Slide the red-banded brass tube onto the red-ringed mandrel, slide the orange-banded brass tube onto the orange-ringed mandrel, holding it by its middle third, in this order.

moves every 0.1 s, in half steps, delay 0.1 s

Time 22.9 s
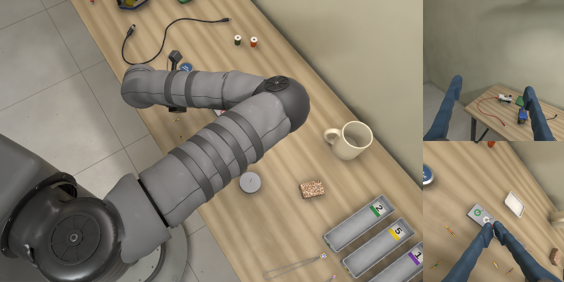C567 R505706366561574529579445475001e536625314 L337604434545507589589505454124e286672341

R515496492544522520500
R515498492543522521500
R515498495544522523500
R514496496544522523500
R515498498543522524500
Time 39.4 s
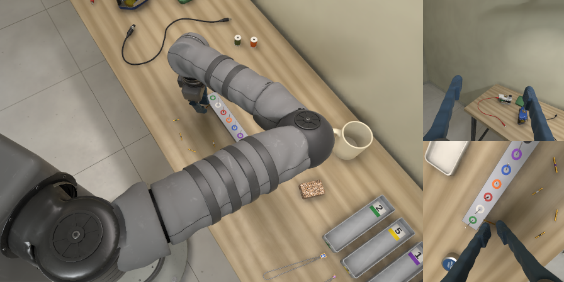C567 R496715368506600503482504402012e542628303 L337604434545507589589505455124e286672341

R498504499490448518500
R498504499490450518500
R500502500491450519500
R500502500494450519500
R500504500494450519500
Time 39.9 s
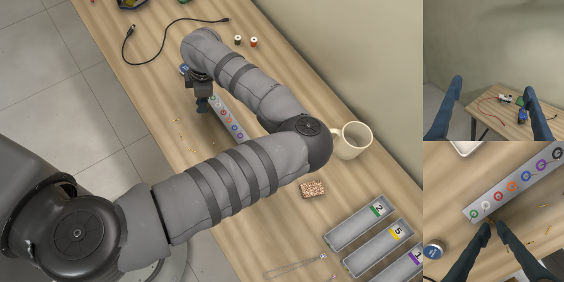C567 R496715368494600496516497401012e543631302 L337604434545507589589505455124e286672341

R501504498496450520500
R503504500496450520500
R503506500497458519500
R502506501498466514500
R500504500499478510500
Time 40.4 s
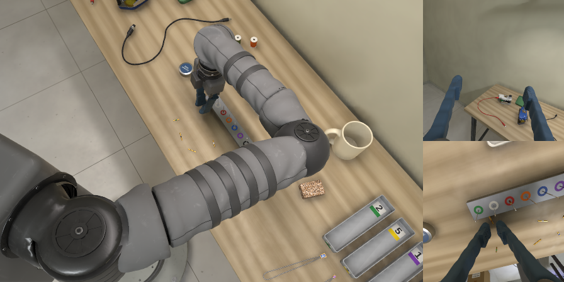C567 R496716368483598489548499412012e542634301 L337604434545507589589505455124e286672341

hold
hold
hold
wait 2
R502508501499500502500
R502514501497500503500
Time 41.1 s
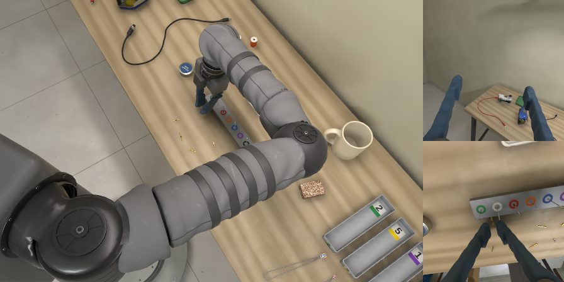C567 R496717368481597488553500415012e542635301 L337604434545507589589505455124e286672341

R503518503
R503516503
R504512501
R504508501
hold
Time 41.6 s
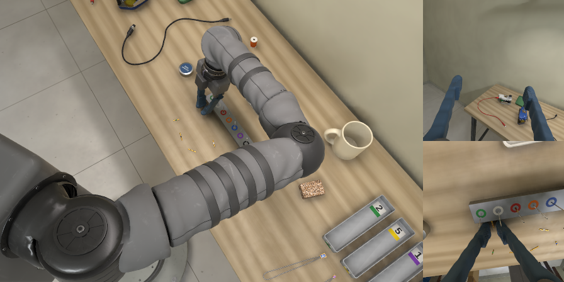C567 R497719368480597487553499415012e541637302 L337604434545507589589505455124e286672341

hold
hold
R500500500500500500488
hold
hold
hold
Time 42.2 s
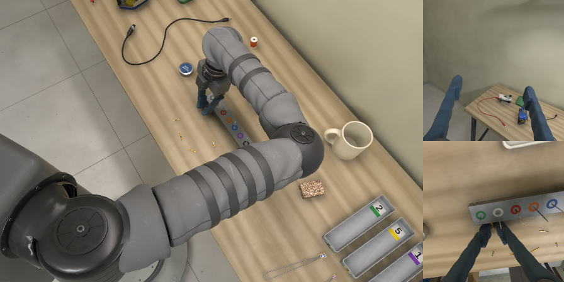C567 R497720369480597487553500415002e541637302 L337604434545507589589505455124e286672341

hold
hold
R498496499
R497494497
R497492497
hold
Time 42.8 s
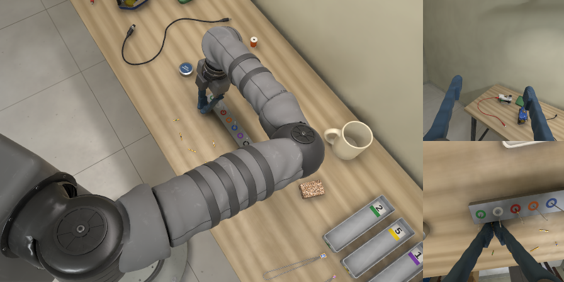C567 R497719368480597487553500415001e541637302 L337604434545507589589505455124e286672341

hold
hold
hold
R498488496501500498500
R498476493505500494500
R504466490512500484500
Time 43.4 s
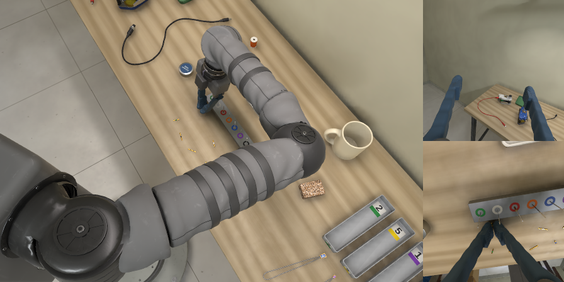C567 R496717368481598488553500415001e542636301 L337604434545507589589505455124e286672341

R509466487518500470500
R517468486523500462500
R523470483527500457500
R529470483528500456500
R533472481528500456500
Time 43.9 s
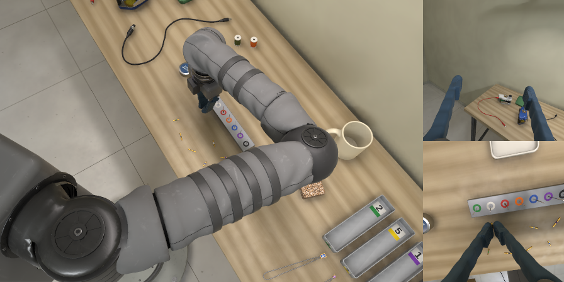C567 R500711365506600504553500415001e545630297 L337604434545507589589505455124e286672341

R536472481528500456500
R538474480527500454500
R540476482527500454500
R540478482528500453500
R539482483528500453500
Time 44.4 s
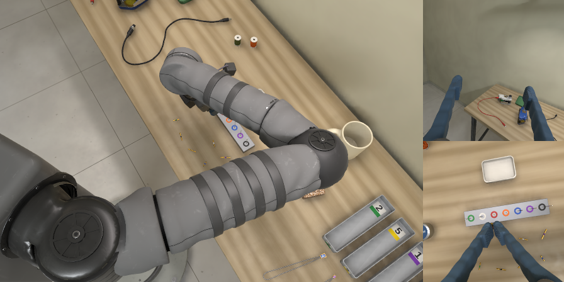C567 R508706361535591522553500415001e546627294 L337604434545507589589505455124e286672341

R537484485530500454500
R535486488528500456500
R533490489528500456500
R528494492524500463500
R522498496518500470500
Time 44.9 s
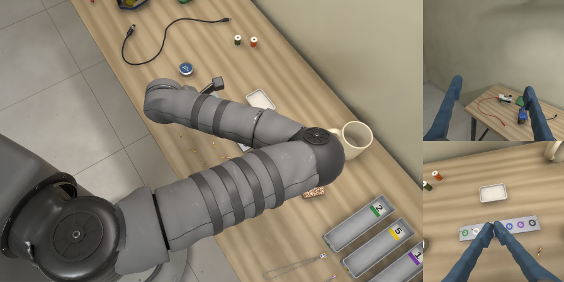C567 R514704358559572537553500415001e545629296 L337604434545507589589505455124e286672341

R515500498
hold
hold
hold
hold
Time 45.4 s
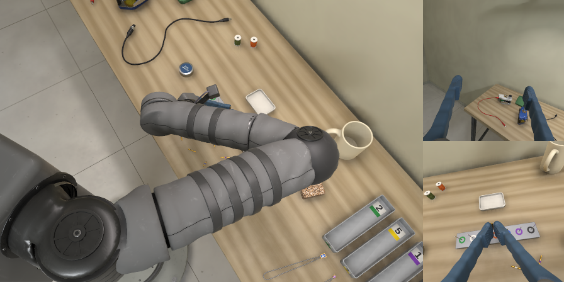C567 R516704358562568539553500415001e545631297 L337604434545507589589505455124e286672341

R500502500
R498506499
R498508499
R500508500
R500506500
R500506500
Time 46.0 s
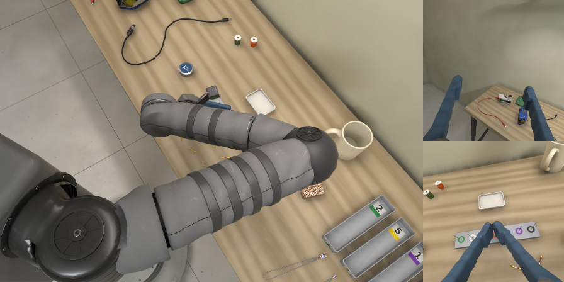C567 R516705358563568539553500415001e544632297 L337604434545507589589505455124e286672341

hold
R499502502
hold
R498500499
hold
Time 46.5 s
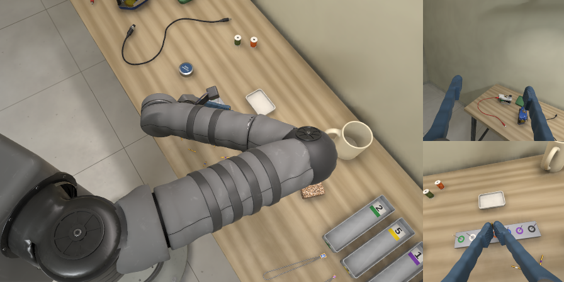C567 R515706358562568539553500415001e544632298 L337604434545507589589505455124e286672341

R503502497
R503502500
hold
R500502503
hold
R497502500
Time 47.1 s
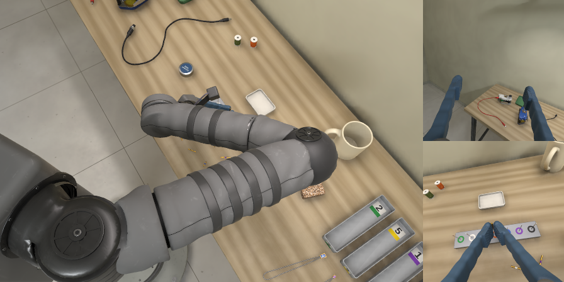C567 R516706358562568539553500415001e544632297 L337604434545507589589505455124e286672341

hold
R500500497
hold
R501502498
R502502501
R500502500
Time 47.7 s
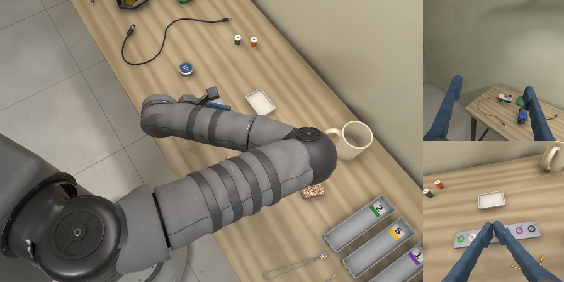C567 R516706358562568539553500415001e544632297 L337604434545507589589505455124e286672341

R500502500
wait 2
R500504500
R500508500
R500512500
R500516500
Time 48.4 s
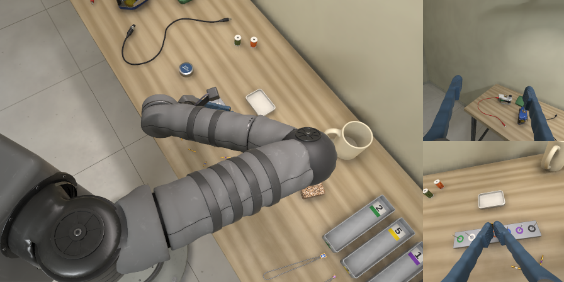C567 R516707358562568538553500415001e544633297 L337604434545507589589505455124e286672341

R500518500
R500520500
R500522500
R500522500
R500522500
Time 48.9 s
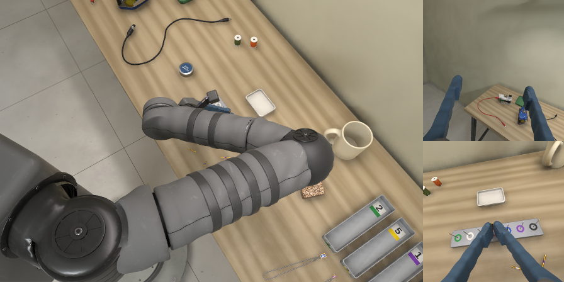C567 R516710358563568538553500415002e544635298 L337604434545507589589505455124e286672341

R500524500
R500516500
R500512500500500500510
R500506500500500500507
hold
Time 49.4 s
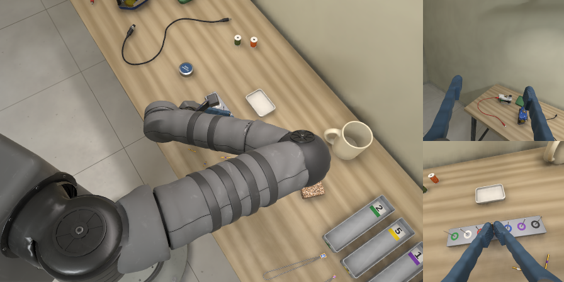C567 R516714358563568538553500415009e543637298 L337604434545507589589505455124e286672341

hold
hold
hold
hold
hold
R491496495
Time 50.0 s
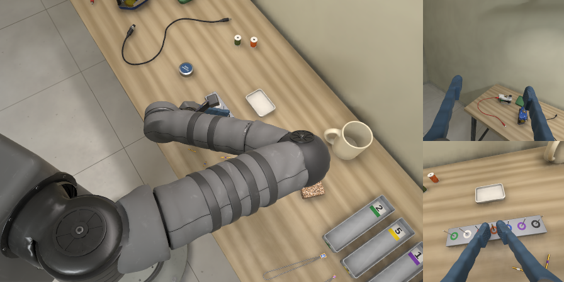C567 R516714358563568538553500415013e543637298 L337604434545507589589505455124e286672341

R484488488
R470470479500500503500
R463450470498500506500
R462426461495500509500e507454504
R464408456492500512500
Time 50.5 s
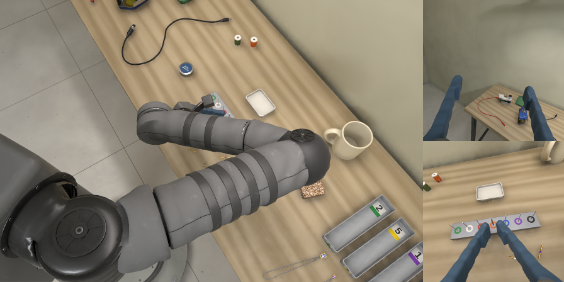C567 R510708354561570538553500415013e543635298 L337604434545507589589505455124e286672341

R471394454491500513500
R479400457489502512500
R488428471
R495460485
hold
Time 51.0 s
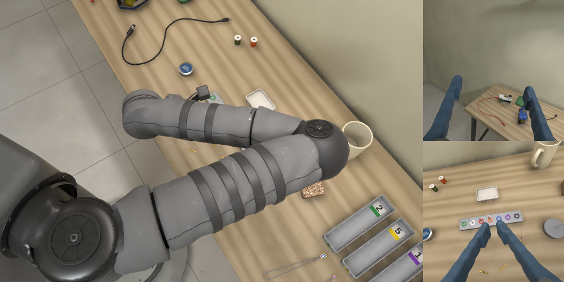C567 R506692347556575535553500415013e546622297 L337604434545507589589505455124e286672341

hold
R500498500500500500500
hold
hold
hold
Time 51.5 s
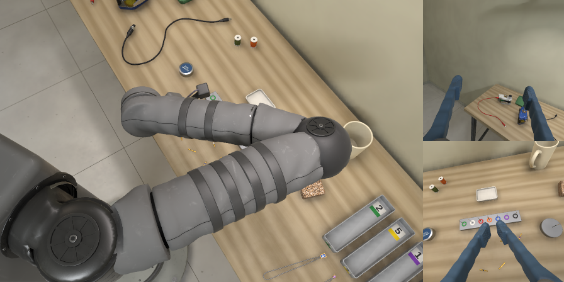C567 R506691347556576534553500415013e546621297 L337604434545507589589505455124e286672341

hold
hold
hold
hold
hold
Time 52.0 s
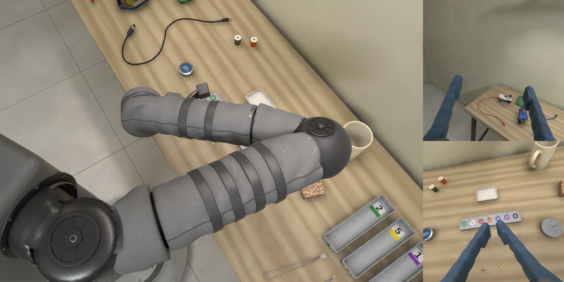C567 R506691347556576534553500415013e546621297 L337604434545507589589505455124e286672341

done
